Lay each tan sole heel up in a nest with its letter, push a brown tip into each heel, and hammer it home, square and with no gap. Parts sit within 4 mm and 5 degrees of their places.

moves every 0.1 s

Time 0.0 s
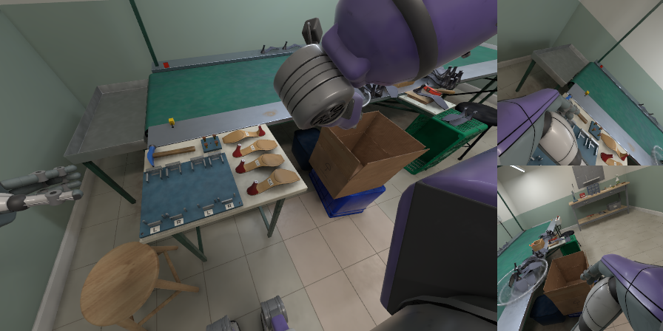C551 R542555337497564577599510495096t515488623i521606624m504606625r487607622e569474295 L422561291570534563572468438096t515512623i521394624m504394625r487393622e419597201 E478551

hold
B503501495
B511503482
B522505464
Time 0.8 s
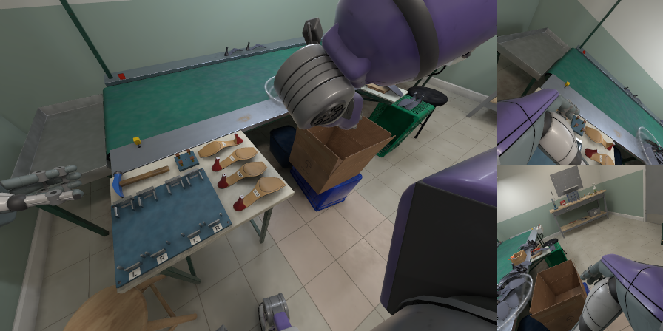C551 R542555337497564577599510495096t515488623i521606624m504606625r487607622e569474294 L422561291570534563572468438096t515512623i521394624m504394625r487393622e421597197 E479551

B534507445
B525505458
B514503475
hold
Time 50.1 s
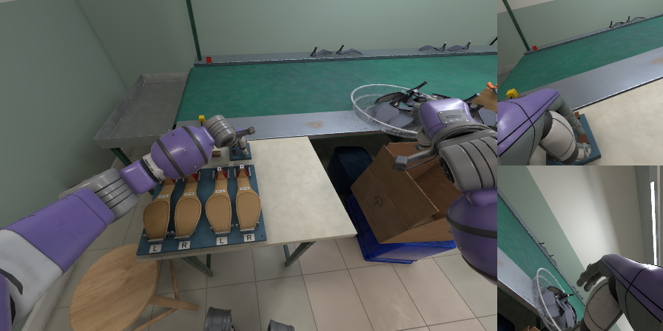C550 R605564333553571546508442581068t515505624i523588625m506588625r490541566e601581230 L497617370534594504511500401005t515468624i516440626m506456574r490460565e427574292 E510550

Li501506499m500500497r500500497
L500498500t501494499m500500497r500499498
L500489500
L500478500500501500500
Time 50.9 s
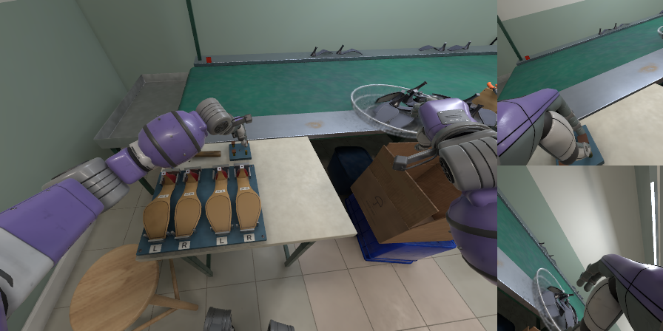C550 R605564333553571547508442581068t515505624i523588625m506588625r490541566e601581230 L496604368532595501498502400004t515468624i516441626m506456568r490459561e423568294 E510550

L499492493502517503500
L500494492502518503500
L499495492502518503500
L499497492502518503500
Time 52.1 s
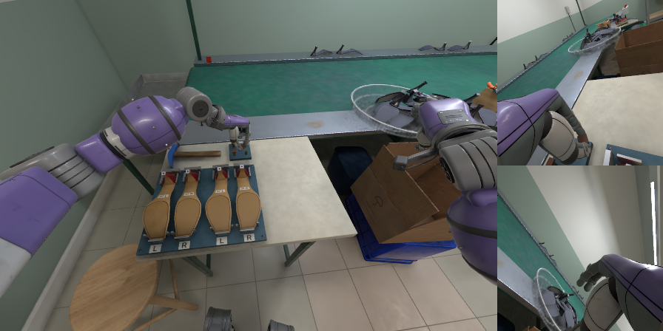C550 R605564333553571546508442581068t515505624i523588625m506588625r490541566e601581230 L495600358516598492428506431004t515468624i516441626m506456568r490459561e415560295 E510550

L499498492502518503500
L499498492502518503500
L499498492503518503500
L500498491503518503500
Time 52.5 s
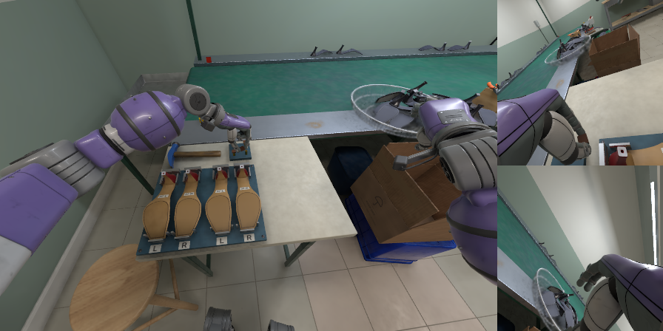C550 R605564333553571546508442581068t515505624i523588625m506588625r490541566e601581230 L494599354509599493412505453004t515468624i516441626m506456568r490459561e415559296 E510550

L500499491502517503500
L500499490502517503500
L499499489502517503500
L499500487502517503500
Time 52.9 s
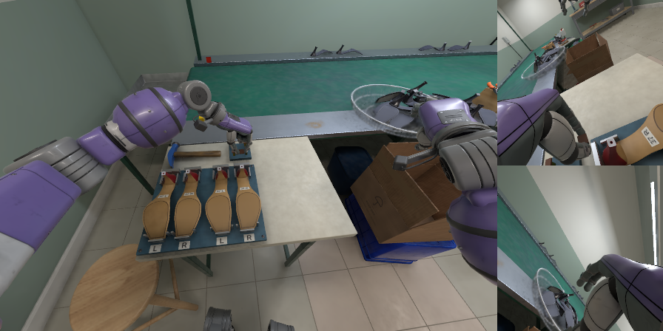C550 R605564333553571546508442581068t515505624i523588625m506588625r490541566e601581230 L494599350503600495402502478004t515468624i516441626m506456568r490459561e417558297 E510550

L501504483501512502500
L502506482500506501500e493500496
L501505488
hold
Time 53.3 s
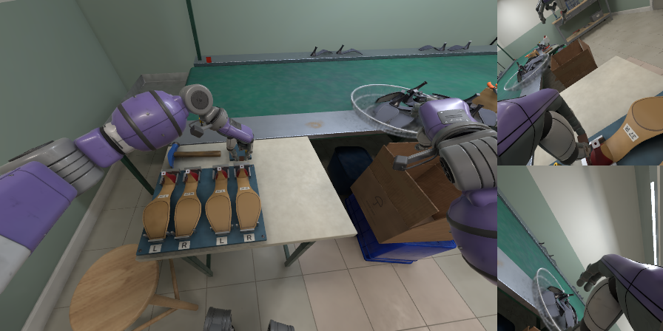C550 R605564333553571547508442581068t515505624i523588625m506588625r490541566e601581230 L494600344501600496401500490004t515468624i516441626m506456568r490459561e415558297 E510550

hold
hold
L499501496501498498500
L499503492503496497500
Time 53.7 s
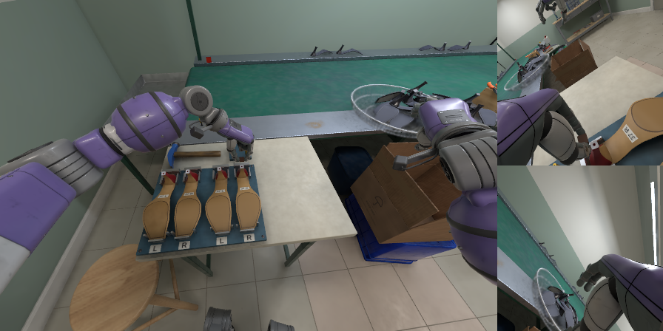C550 R605564333553571546508442581068t515505624i523588625m506588625r490541566e601581229 L494601343502600496401501489004t515468624i516441626m506456568r490459561e414559296 E510550

L500504492502497497500
L501504493
L501504496
L500504499
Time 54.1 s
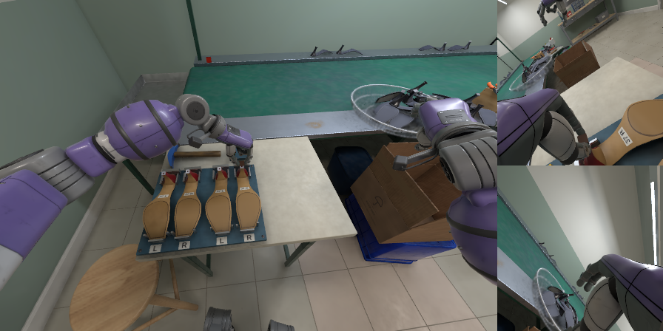C550 R605564333553571546508442581068t515505624i523588625m506588625r490541566e601581230 L494602340504600498401504486004t515468624i516441626m506456568r490459561e411560293 E510550

L500503501
L500503501
L500503501
L500503501
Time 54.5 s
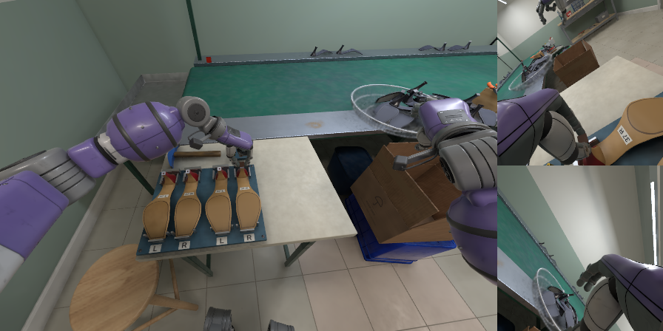C550 R605564333553571546508442581068t515505624i523588625m506588625r490541566e601581230 L494604340504600498401504486004t515468624i516441626m506456568r490459561e412561293 E510550

L500504501
L500504501
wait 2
Lt500497499i500503499
Lt499500500i500499500
Lt500501500
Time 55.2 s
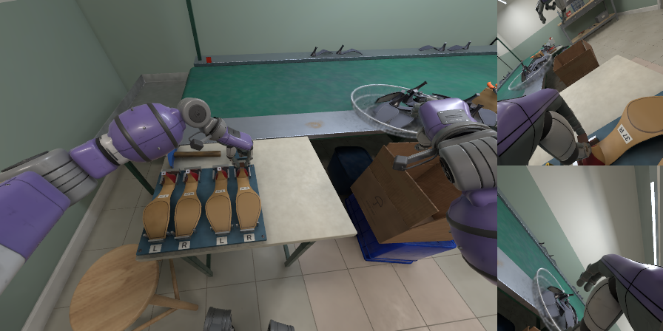C550 R605564333553571546508442581068t515505624i523588625m506588625r490541566e601581230 L494605341505600498401504486005t515468624i516440626m506456568r490459561e412561293 E510550

Lt500502500i500498500
Lt500502500i499498500
Lt500503500i499497500
Lt500507500i499491500m500500502r500500502
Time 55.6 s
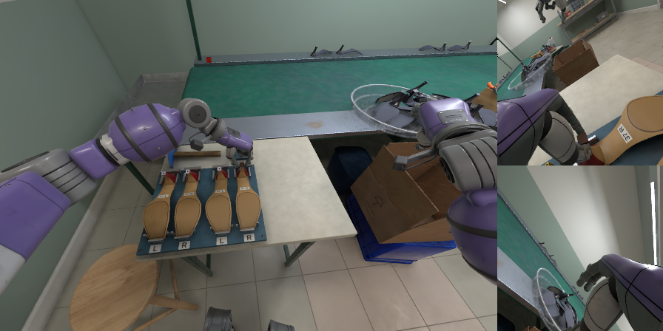C550 R605564333553571546508442581068t515505624i523588625m506588625r490541566e601581230 L494605341504600498401504486010t515471625i515438626m506456568r490459561e412561293 E510550

Lt500505500m500501503r500500503
Lt500503500i500495500m500501504r500500504
Li500499499m500501503
Lm500500502
Lm500499502
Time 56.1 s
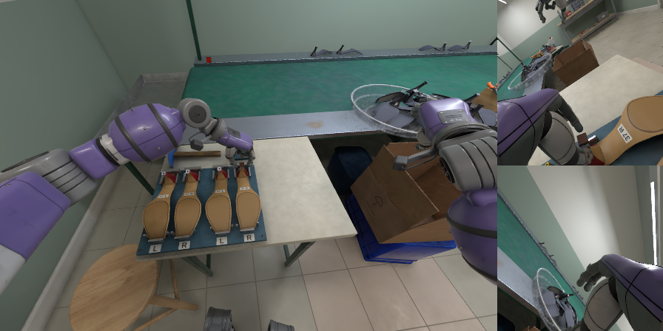C550 R605564333553571546508442581068t515505624i523588625m506588625r490541566e601581230 L494605341504600498401504486017t515476625i515431625m506457573r490459565e412561293 E510550

hold
hold
L499498500
L499494500
L495491498
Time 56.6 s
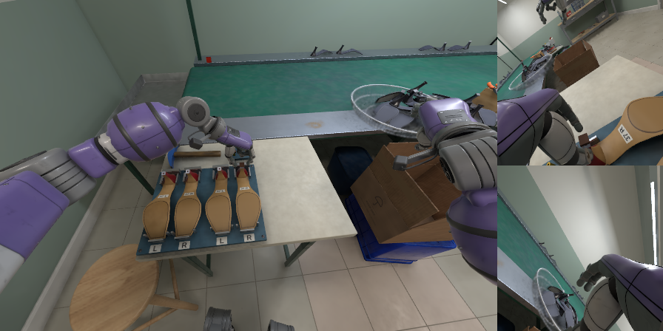C550 R605564333553571546508442581068t515505624i523588625m506588625r490541566e601581230 L494603341505600498401504486017t515476625i515431625m506456574r490459565e412561293 E510550

L490490494
L488493493
L489497496
L493501499
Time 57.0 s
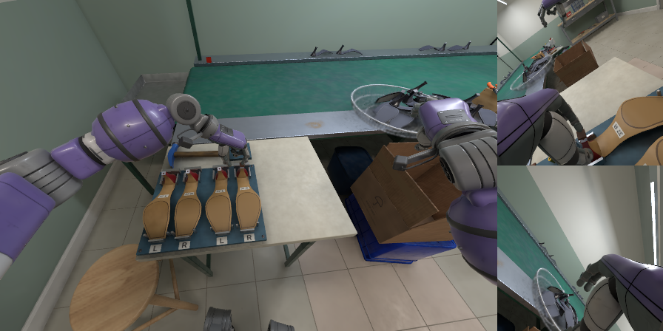C550 R605564333553571547508442581068t515505624i523588625m506588625r490541566e601581230 L489601339504600498401504486017t515476625i515431625m506456574r490459565e407559291 E510550

L496504501
L499506502
L500506502
L499507502
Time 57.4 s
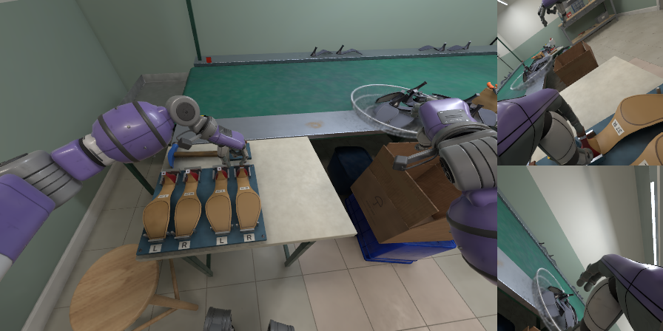C550 R605564333553571547508442581068t515505624i523588625m506588625r490541566e601581230 L489602339505600498401505486016t515476625i515432625m506456574r490459565e407560291 E510550

L499506501500500501500
Li499499501
Li499498501
hold
L498499502499499501500t500503500i499494501
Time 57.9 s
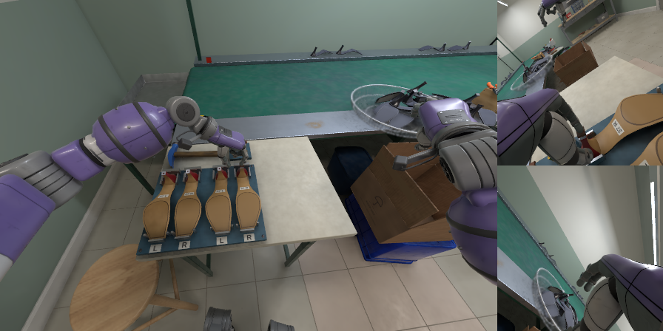C550 R605564333553571547508442581068t515505624i523588625m506588625r490541566e601581230 L489602339505600499401505486016t515476625i515432625m506456574r490459565e407560291 E510550

L499488503499497501500i499493501
L501482508499493500500i499494501
R500500500 L502486513498487498500i500499500
L502493517497483497500i500502500
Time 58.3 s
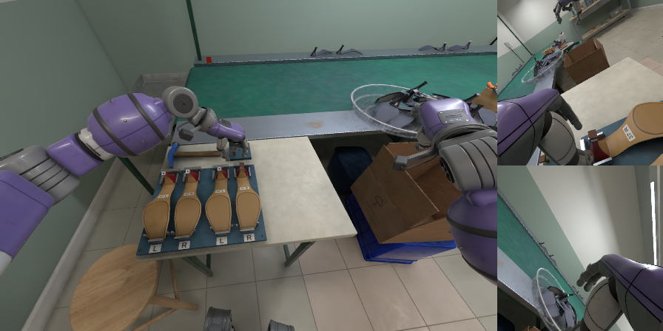C550 R604564333553571546508442581068t515505624i523588625m506588625r490541566e601581230 L489597344507600497404506472022t515478625i515426626m506456574r490459565e407558292 E510550

L502498519497481497500
L503500519497482497500i500502499
L503501519497482496500
L502501518497482497500e503499502
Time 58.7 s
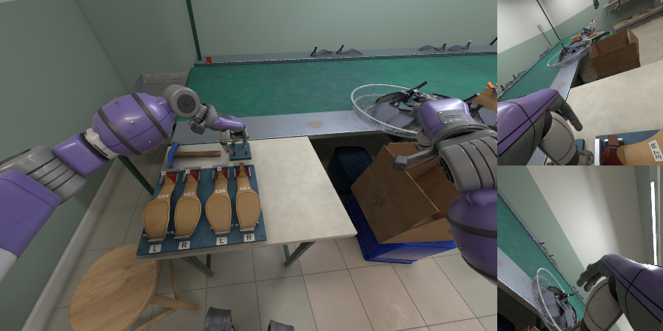C550 R604564333553571546508442581068t515505624i523588625m506588625r490541566e601581230 L490597352513599494416508447021t515478625i515429625m506456574r490459565e409559292 E510550

L502502518497481497500
L502501519498481497500
L502502518498482497500
L503501518497482497500
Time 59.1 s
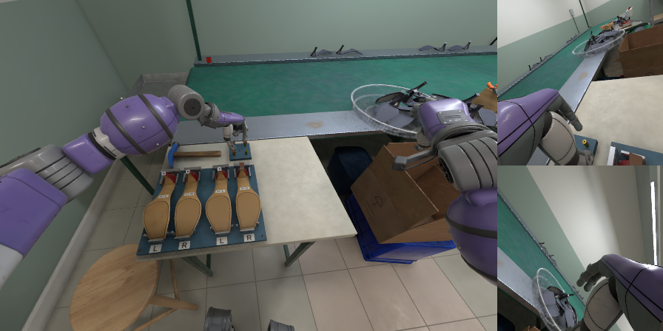C550 R604565333553571546508442581068t515505624i523588625m506588625r490541566e601581230 L491597360519598494434509425021t515478625i515429625m506456574r490459565e411559293 E510550

L503501518497481497500
L502500518498482497500
L502501518497482497500
L502502518497481497500
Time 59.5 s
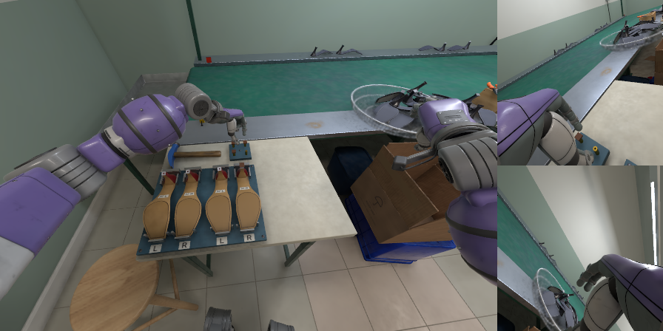C550 R605564333553571546508442581068t515505624i523588625m506588625r490541566e601581230 L493598367525597495457507410021t515478625i515429625m506456574r490459565e416561295 E510550

L503501517498481497500
L503501518498481497500
L503502518497482497500
L503503518497482497500
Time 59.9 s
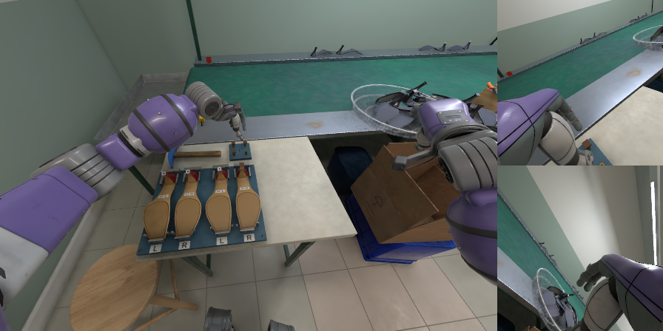C550 R604564333553571546508442581068t515505624i523588625m506588625r490541566e601581230 L494598375531595499484504401021t515478625i515429625m506456574r490459565e422563298 E510550

L502505517497482497500e515501506
L502511516498483497500e516502505
L502520513498486498500
L502526509499490498500
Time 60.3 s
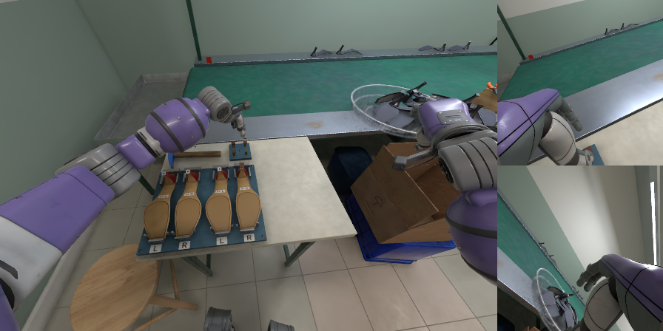C550 R605565333553571546508442581068t515505624i523588625m506588625r490541566e601581230 L495605382534594503507500400021t515478625i515429625m506456574r490459565e429564299 E510550

L501527504
L500520501500499500500
hold
L500502500
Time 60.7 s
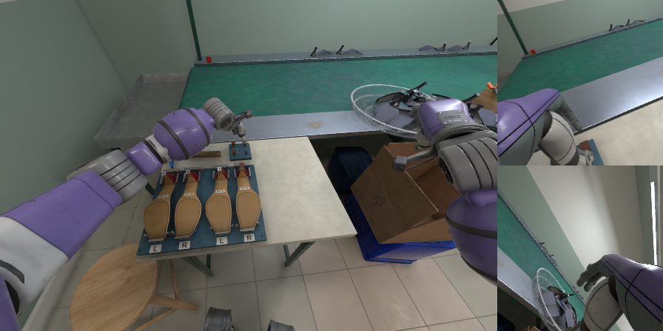C550 R605565333553571546508442581068t515505624i523588625m506588625r490541566e601581230 L496611383535594503509500400021t515478625i515429625m506456574r490459565e432567298 E510550

hold
hold
L499505500t500495500i500504500
L499510500500499500500
L500512500t500495500i500504500
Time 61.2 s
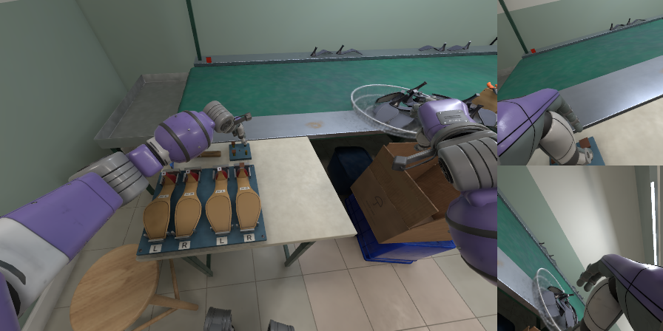C550 R605565333553571546508442581068t515505624i523588625m506588625r490541566e601581230 L495614383535594504510500400016t515474625i515432625m506456574r490459565e432568298 E510550

L500510501t500495500i500504500
L500508500t500495500i500504500
L500506500t500495500i500504500
Lt500496500i500504500
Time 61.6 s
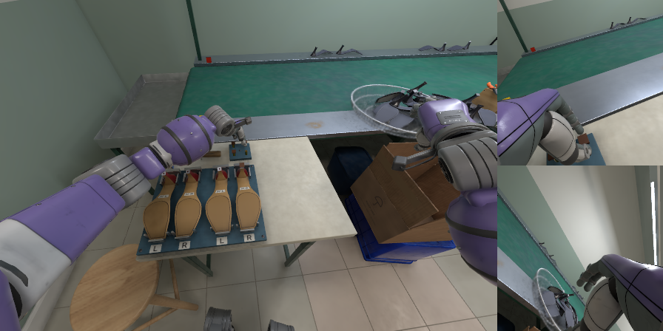C550 R605565333553571546508442581068t515505624i523588625m506588625r490541566e601581230 L495617383535594504510500400008t515469625i515436625m506456574r490459565e433569297 E510550

Lt500495500i501504500
Lt500495500i501504500
Lt500500499i501504500
Lt500497499i500502500
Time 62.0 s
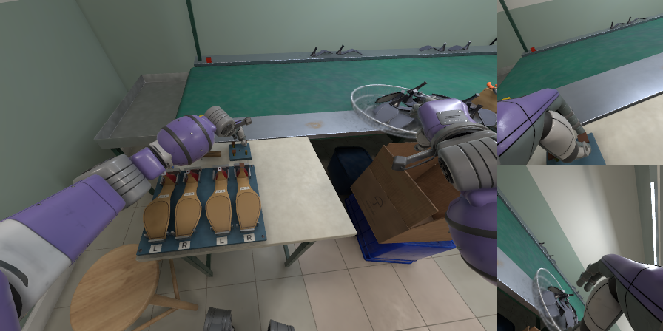C550 R605565333553571546508442581068t515505624i523588625m506588625r490541566e601581230 L495617383535594504510500400005t515468625i516439626m506456574r490459565e433570297 E510550

Lt500494498i500504498m500500498r500500499
Li500503499m500500497r500500497
Li500504499m500500497
L500498500m500500497r500500497
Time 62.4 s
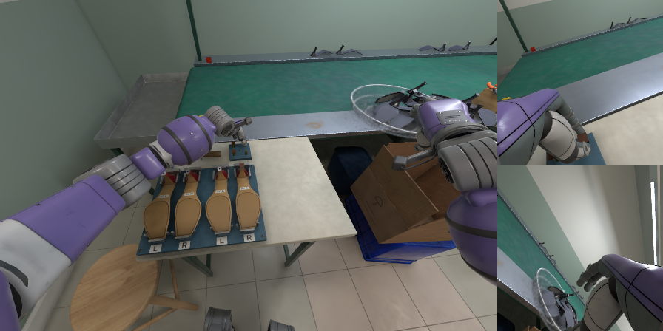C550 R605565333553571546508442581068t515505624i523588625m506588625r490541566e601581230 L495617383535594504510500400004t515466624i515439626m507456571r490459563e433569297 E510550

L500489500m500500497
L500478500500501500500t501495499
L498470497500504501500
L496469494501508502500e483486503
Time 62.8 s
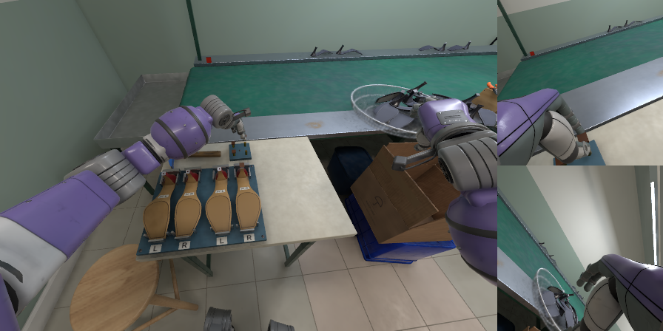C550 R604565333553571547508442581068t515505624i523588625m506588625r490541566e601581229 L495607382534594503506501400004t515466624i515439626m507456569r490459561e431567298 E510550

L494477490502513502500
L492487487502516503500
L492493486502518503500
L493496487502518503500
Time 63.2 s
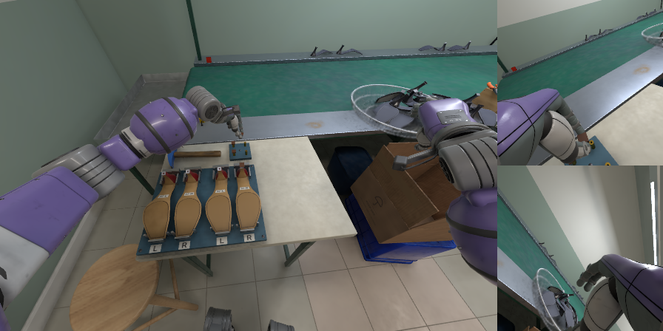C550 R605564333553571547508442581068t515505624i523588625m506588625r490541566e601581230 L491602376530595499482504402004t515466624i515439626m507456569r490459561e422563298 E510550

L492498486502518503500
L492499486502518503500
L492499486502518503500
L492498487502517502500
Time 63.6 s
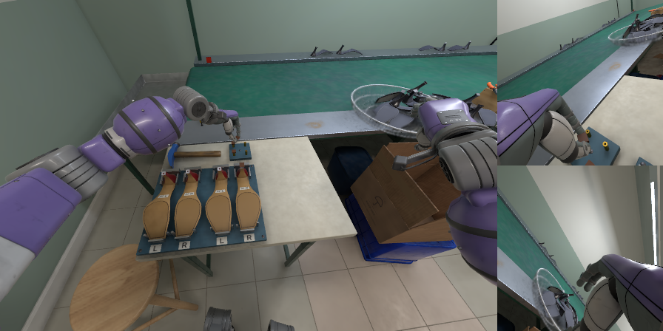C550 R605564333553571547508442581068t515505624i523588625m506588625r490541566e601581230 L488601370524597495456506410004t515466624i515439626m507456569r490459561e416561295 E510550

L492498486502518503500
L493498486502518503500
L492498486502518503500
L492498486502518503500
